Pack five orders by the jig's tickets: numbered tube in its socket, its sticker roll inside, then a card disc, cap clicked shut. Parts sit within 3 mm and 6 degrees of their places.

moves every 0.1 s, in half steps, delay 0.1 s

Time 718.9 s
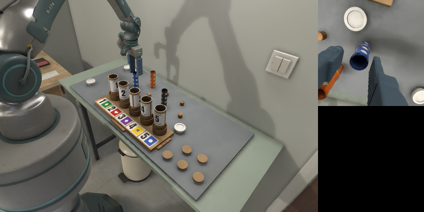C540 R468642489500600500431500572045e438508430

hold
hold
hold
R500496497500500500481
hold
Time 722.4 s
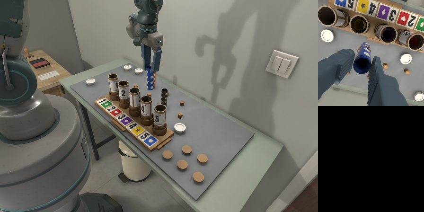C540 R494601422500600501431499572028e434476381

R539492400
R536494405
R531500420
R523506443
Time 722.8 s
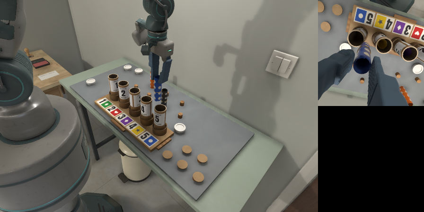C540 R501601405500600501431499572028e435475373

R513508468
R504504487
hold
hold
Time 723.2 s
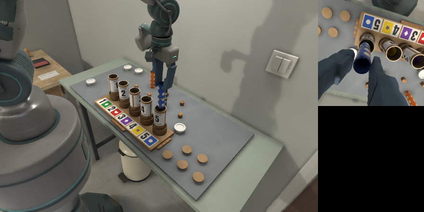C540 R503602401500600500431500572028e436475372

hold
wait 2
R499498501
R497498503
hold
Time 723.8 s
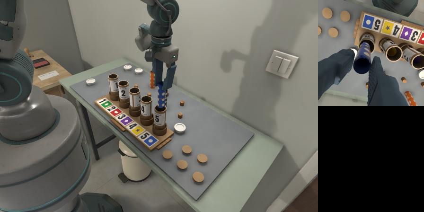C540 R503602401500600500431500572028e436475373

hold
hold
R497520500
R497544500501500501500
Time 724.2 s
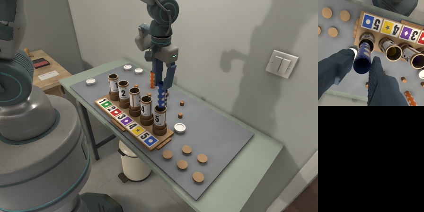C540 R503604401500600500431500572028e437476373

R499564501
R497572500499500499500
R496574499497500497500
R497566500497500497500
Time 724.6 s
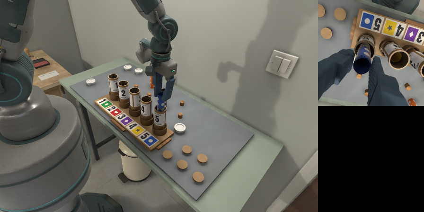C540 R503619402500600499430500572028e447481378

R497550500
R497534500500500497500
R497516500500500497500
hold
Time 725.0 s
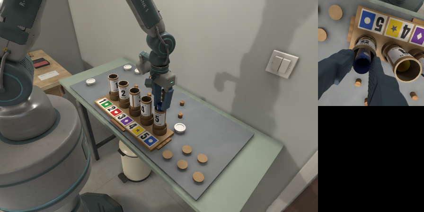C540 R503628402501600499431502572028e452485380

hold
hold
R499498499500500500526
hold
hold
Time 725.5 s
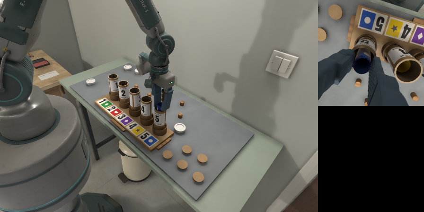C540 R503628402501600498431502572033e452485380

hold
hold
hold
R497484497500498500500
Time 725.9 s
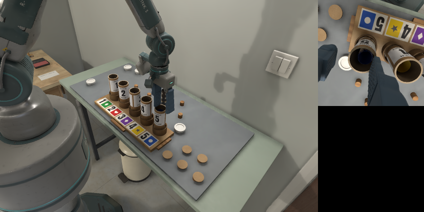C540 R503628402501600498431502572054e452485380

R497460494500494500500
R497452483500486500500
R500462467500472500500
R507490446501456501500
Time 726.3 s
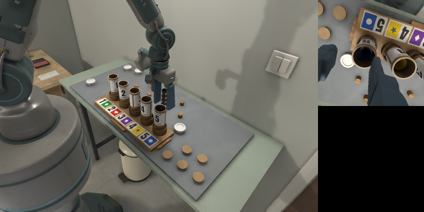C540 R502620399501600499425502566054e447481376

R512520426501442501500
R513546413501432501500
R512562410500430500500
R511574418500434500500
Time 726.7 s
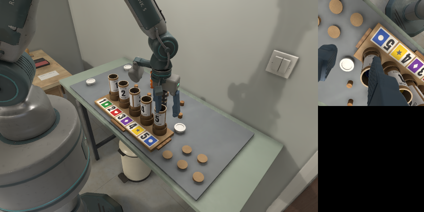C540 R505626383501600500404500528054e455484369

R507582428500440500500
R506588440500452500500
R504592457499466499500
R502584474497478500500
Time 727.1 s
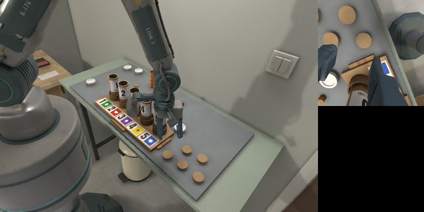C540 R507645369500600501401500488054e470495364

R500564489497488500500
R497538497499496499500
R496514499
hold
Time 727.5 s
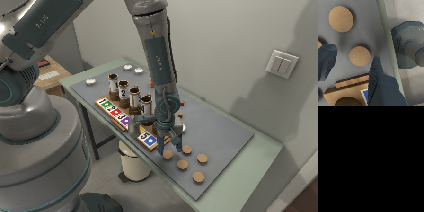C540 R508657366499600500402500480054e477503364

hold
hold
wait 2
R497496503
hold
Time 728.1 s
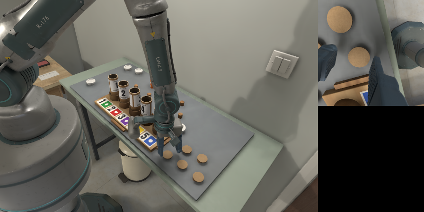C540 R508657366500600500402500480054e477502364

hold
hold
R496514502
R494530503
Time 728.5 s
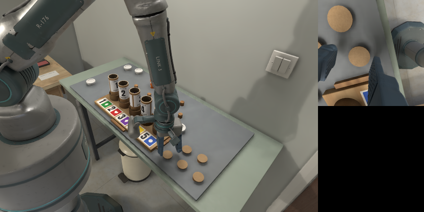C540 R508658366500600500402500480054e478503364

R497534503
R503526503
R501512501
R499502501
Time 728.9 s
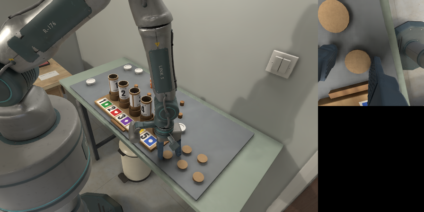C540 R508664367500600500402500480054e482508364

hold
hold
R497498500500500500483
hold
hold
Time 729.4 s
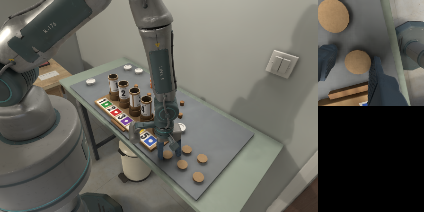C540 R508664367500600500402500480047e482508364

hold
R499492501500500500497
R499470501
R496442504
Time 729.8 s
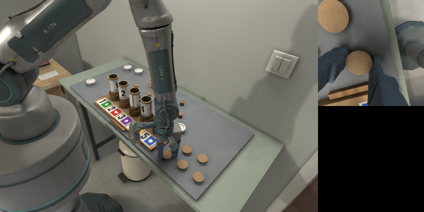C540 R508663367499600500402499480038e481506364

R492414512500500500496
R488400519500500500508
R483398530
R476404540500500500500
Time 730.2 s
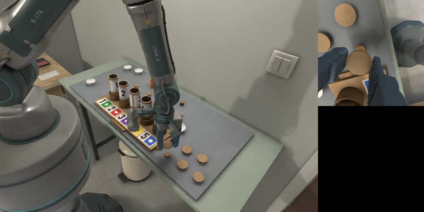C540 R507645370500600500402500480038e466492366

R469414553
R463422564
R457434575
R452446581
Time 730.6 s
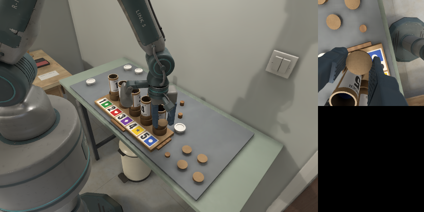C540 R499626384501600500402500480039e449481371

R446460587
R441470590
R438480590
R435488590
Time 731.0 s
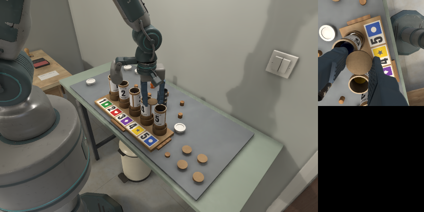C540 R489620400501600499402500480039e438477377

R435496590
R434500589
R432502587
R431502586
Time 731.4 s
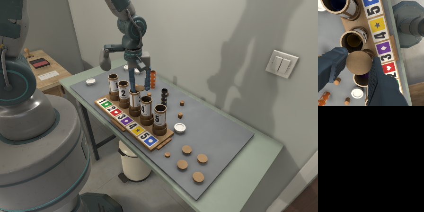C540 R473619422501600499402500480039e432477385

R428504583
R426506582501500501500
R425506580
R425506580
